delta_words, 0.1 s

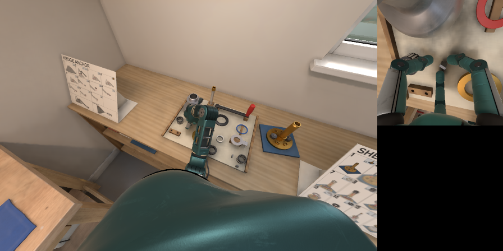R 11 606 433, -13 97 20, 56 24 -79, 31, tips 0 -24 152, 21 12 152, -21 12 152. Base. Camera 640, 0 83 56, 100 0 0

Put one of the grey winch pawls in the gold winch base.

R up 5 close 1t500501500i500500500m500500500 B500500500
